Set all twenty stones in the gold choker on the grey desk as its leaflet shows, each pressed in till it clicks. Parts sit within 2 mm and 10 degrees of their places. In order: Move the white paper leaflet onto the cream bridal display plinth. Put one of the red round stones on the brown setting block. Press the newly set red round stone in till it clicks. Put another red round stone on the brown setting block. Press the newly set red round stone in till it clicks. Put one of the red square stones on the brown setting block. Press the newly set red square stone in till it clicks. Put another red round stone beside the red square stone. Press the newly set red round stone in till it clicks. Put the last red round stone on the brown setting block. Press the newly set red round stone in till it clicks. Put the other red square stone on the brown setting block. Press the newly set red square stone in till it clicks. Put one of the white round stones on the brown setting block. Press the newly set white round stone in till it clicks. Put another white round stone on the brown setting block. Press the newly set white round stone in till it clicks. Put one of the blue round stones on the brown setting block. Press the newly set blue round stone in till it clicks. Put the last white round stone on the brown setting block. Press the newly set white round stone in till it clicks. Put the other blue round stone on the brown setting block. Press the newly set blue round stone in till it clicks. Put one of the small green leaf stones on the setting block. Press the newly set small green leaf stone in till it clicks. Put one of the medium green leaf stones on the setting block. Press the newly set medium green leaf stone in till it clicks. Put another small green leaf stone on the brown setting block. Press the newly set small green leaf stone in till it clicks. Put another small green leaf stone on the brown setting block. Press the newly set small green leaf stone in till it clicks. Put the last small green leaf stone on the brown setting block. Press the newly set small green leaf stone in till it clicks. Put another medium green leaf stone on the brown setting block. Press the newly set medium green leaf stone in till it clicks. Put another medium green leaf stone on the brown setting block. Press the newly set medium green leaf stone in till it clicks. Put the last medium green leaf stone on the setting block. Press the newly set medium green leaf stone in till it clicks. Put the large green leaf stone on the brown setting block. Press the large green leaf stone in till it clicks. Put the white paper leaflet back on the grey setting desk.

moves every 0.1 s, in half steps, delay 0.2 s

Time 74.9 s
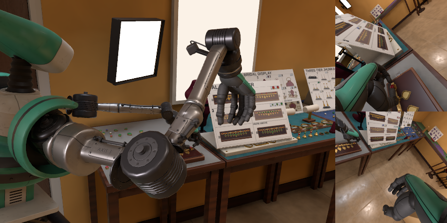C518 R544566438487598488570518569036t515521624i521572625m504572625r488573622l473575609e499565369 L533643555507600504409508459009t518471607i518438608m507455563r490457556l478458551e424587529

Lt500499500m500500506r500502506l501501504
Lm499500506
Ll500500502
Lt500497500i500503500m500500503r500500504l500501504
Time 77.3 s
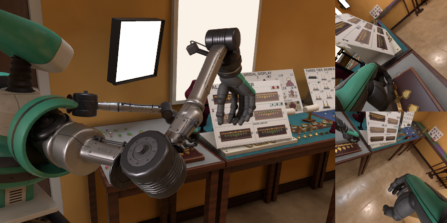C518 R544567438487598488570518569036t515521624i521572625m504572625r488573622l473575609e499565369 L533644555507600503409507460000t517460606i520448608m506456574r490460566l479461560e424587529

Lt503483488i504516488m500500497l501500497
L500500500t503483489i504515489m500500498r500500498
L500492500t502490493i502508493m500500499r500500499l501500499
L498484501t501502499i500495499m500500502r500500502l500500502
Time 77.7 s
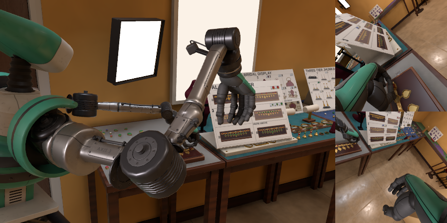C518 R544566438488598488570518569036t515521624i521572625m504572625r488573622l473575609e499565369 L533644555507600503409507460000t518459606i519450607m506456571r490460563l479461557e424587529

L488480507500502500500t500512501i498486501
L471484515500506500500t500511501i498485502
L443492531500510500500t499510502m500500502r500500502l500500502e434504587
L416498542500514500500r500500501l500500501
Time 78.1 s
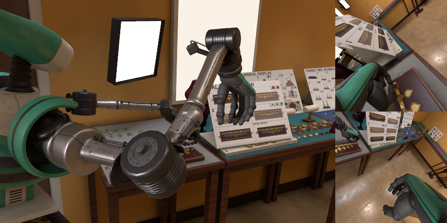C518 R544567438487598488570518569036t515521624i521572625m504572625r488573622l473575609e499565369 L531641556507600504408507461002t518465606i519441607m506456572r490460565l479461558e423586532

L397500553498518501500
L389502556498520501500t500501500
L386506559498522501500e386508569
L385512557498522501500e388504555
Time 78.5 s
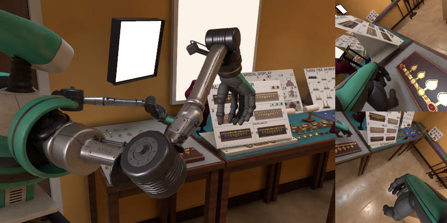C518 R544566438487598488570518569036t515521624i521572625m504572625r488573622l473575609e499565369 L514641564507600503405508471012t517472607i518434608m506456574r490460566l479461559e405588550

L386518559498520501500e392504541
L387520557497520500500e397506530
L386522559498522501500
L386518559498522501500
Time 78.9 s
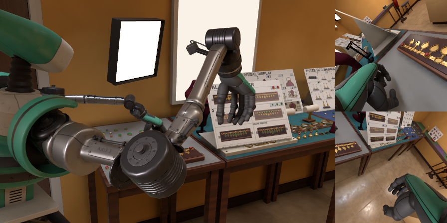C518 R544566438487598488570518569036t515521624i521572625m504572625r488573622l473575609e499565369 L490644575507600502402508484012t517472607i518434608m506456574r490460566l479461559e381589561

L387510560498520501500
L389506559498520501500
L387504557498522501500
L387504557498522501500
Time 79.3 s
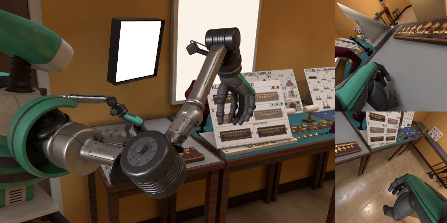C518 R544566438487598488570518569036t515521624i521572625m504572625r488573622l473575609e499565369 L464647587507600501400507500012t517472607i518434608m506456574r490460566l479461559e357590563

L393506555499520498500e439490494
L405510551499516498500e452488494
L430510537498512501500
L457506523498508501500
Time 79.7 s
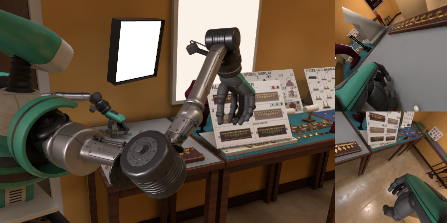C518 R544567438487598488570518569036t515521624i521572625m504572625r488573622l473575609e499565369 L442649598507600500401507514012t517472607i518434608m506456574r490460566l479461559e344588561

L480504510
hold
hold
L498506501
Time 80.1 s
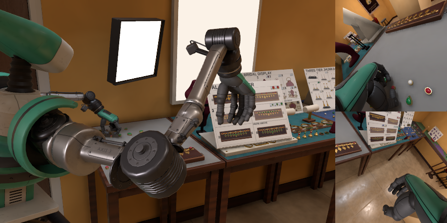C518 R544566438487598488570518569036t515521624i521572625m504572625r488573622l473575609e499565369 L436650600507600499402507517012t517472607i518434608m506456574r490460566l479461559e342588560

L498514501
L498518501503500500500
L500516500
hold
hold
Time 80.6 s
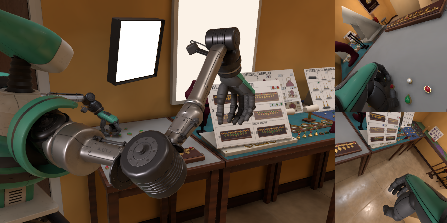C518 R544567438487598488570518569036t515521624i521572625m504572625r488573622l473575609e499565369 L435652601507600500402506517012t517472607i518434608m506456574r490460566l479461559e342589560

hold
Lt500495500i500505500
hold
Li500505500
Li501506500
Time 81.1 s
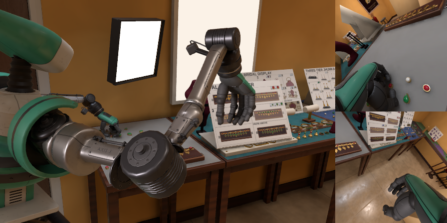C518 R544567438487598488570518569036t515521624i521572625m504572625r488573622l473575609e499565369 L435653601507600500402506517009t517470607i518436608m506456574r490460566l479461559e342589560

Lt500499500
Lt500499500i501506500
Lt500497500i500506500
Lt500500499i500501499
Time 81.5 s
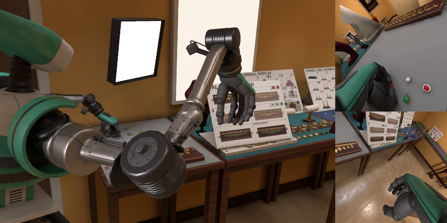C518 R544567438487598488570518569036t515521624i521572625m504572625r488573622l473575609e499565369 L435653601507600500402506517003t517467607i518442608m506456574r490460566l479461559e342589560

Lt501498498i501502497m500500498r500499498l500500498
Lm500500497r500500497l501500497
L500494500t501496498i501504498m500500497r500500497
L500480500t500498499i500504499m500500497r500500497l501499497
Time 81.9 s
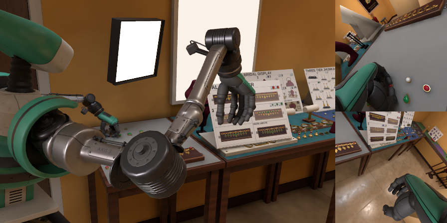C518 R544567438487598488570518569036t515521624i521572625m504572625r488573622l473575609e499565369 L435653601507600500402506517002t518466606i519444608m506456573r490460565l479461558e342589560

L508470497i500503499m500500497r500500497
L517470489m500500497r500499498
L538478478l500499499
L564490462
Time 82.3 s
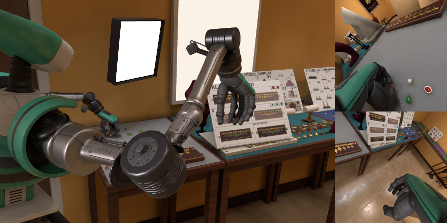C518 R544566438487598488570518569036t515521624i521572625m504572625r488573622l473575609e499565369 L436650601507600500402506517001t518466606i519444608m506456569r490460562l479460555e342588560

L586498448498498501500
L598500441
L603498440e569506504
L603500437502498499500e574502503
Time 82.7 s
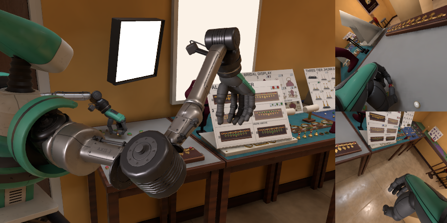C518 R544566438488598488570518569036t515521624i521572625m504572625r488573622l473575609e499565369 L448647594506600500402506517001t518466606i519443608m506456568r490459561l479459554e348590562

L603494440i501504498
L603488437499498498500t500497499r500499499
L604480439499498498500i501505498m500500499r500499498l500500499
L603478437502498499500t500496498m500499498
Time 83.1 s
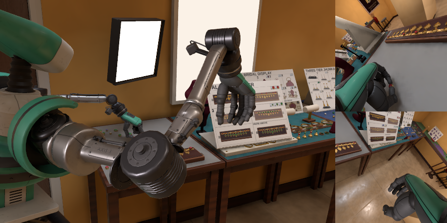C518 R544567438488598488570518569036t515521624i521572625m504572625r488573622l473575609e499565370 L473646581506600500401506516001t518466606i519444608m506456568r490459561l479459554e368591563

L603478437502498499500m500500497r499499497l500499498e591488477
L603480437502496499500m500500497e593486470
L604486439m500499497l500499498e598488459
L604496439i501505497r500499498
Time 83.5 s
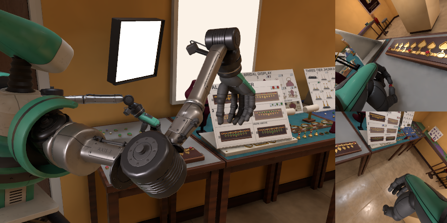C518 R544566438488598488570518569036t515521624i521572625m504572625r488573622l473575609e499565370 L492643570507600499401507515001t518466606i519444608m506456566r490458558l479459553e383590560

L600502443
L594506445502498499500
L576506454
L551506468500498497500
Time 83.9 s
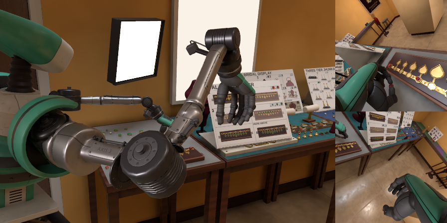C518 R544567438488598488570518569036t515521624i521572625m504572625r488573622l473575609e499565369 L516641557506600500401506513002t518466606i519444608m506455563r490457556l478458551e409588546

L529504485
hold
Lt500498499i500503498m500501501r500501501l500501501
Lm500501503r500501502l501501502
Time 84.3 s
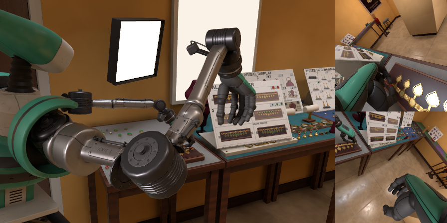C518 R544567438487598488570518569036t515521624i521572625m504572625r488573622l473575609e499565369 L526642551507600500401507512002t518466606i519444608m506455563r490457556l478458551e417588539

Lm500501504r500501503l501501503
L500502500r500501503
L500510500
L500514500
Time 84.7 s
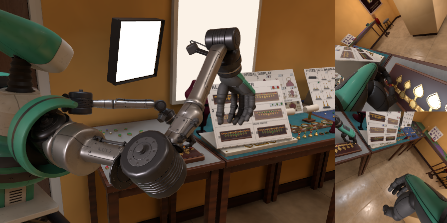C518 R544567438487598488570518569036t515521624i521572625m504572625r488573622l473575609e499565369 L526643552508600500401507512001t518466606i519444608m506456566r490458559l479459553e417588538

L500514500
L501508502
hold
hold
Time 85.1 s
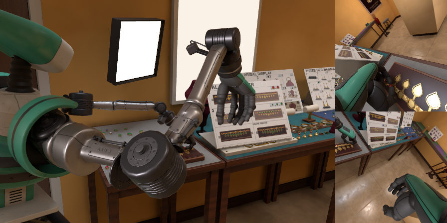C518 R544567438487598488570518569036t515521624i521572625m504572625r488573622l473575609e499565369 L526645552507600500401507512001t518466606i519444608m506456567r490459560l479459554e418589537

hold
hold
L498498501501498502500t500499499i500502499m500500501
Lt500499500i500501500
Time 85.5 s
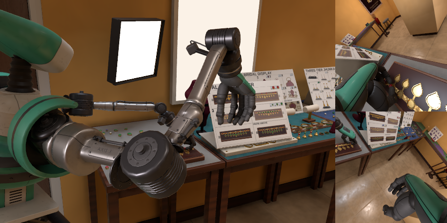C518 R544567438487598488570518569036t515521624i521572625m504572625r488573622l473575609e499565369 L526646552508600500401507512001t518466606i519444608m506456567r490459560l479459554e418589537

L500498500500498500500t500501500i500499500m500500499
L500498500t500502500m500500499
L500492500t500503500i500498499
L500486500t500503501i500497500
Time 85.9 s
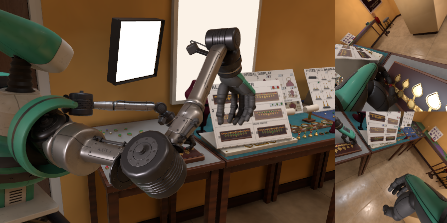C518 R544567438487598488570518569036t515521624i521572625m504572625r488573622l473575609e499565369 L526645552507600500401507511002t518467607i519443609m506456567r490459560l479459554e418589537

L499486498t500503500i499494500m500500502r500500501l500500501
L497490500t500500499m500500505r500500502
L498494501t500499499m500500506r500500503l500500502
L500496500r500500503
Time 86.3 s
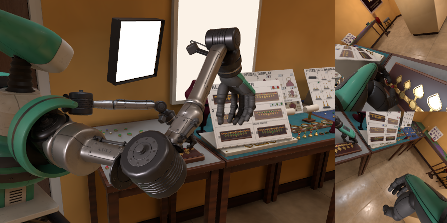C518 R544567438487598488570518569036t515521624i521572625m504572625r488573622l473575609e499565369 L526643552507600500401507511008t518470607i518438608m506456568r490459560l479459555e417588538

Lm500500503l500500502
Lr500500502
Lt499497500i500503499r500501503l501502503
L500500500500502500500t499495500i500505499
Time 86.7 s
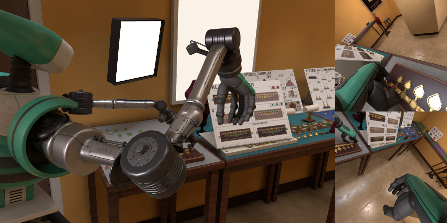C518 R544567438487598488570518569036t515521624i521572625m504572625r488573622l473575609e499565369 L526643552507600500401507511008t518469606i518436608m506456574r490459564l478459557e417588538

Lt500496500i501505500
L500502500500502500500i500505500
Lt500499500i500505500
Lt500499500i500505500
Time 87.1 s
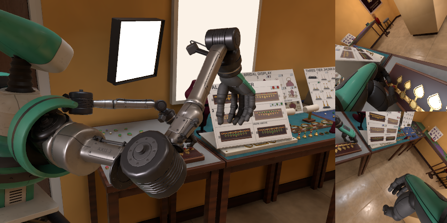C518 R544567438487598488570518569036t515521624i521572625m504572625r488573622l473575609e499565369 L526643552507600500401507512002t517465606i518441608m506456574r490460566l479461559e418588538

L500502500t500498500i501505500
L500508500t500497500i501504500
L500514500t500497500
L500518500t500496500i500502500
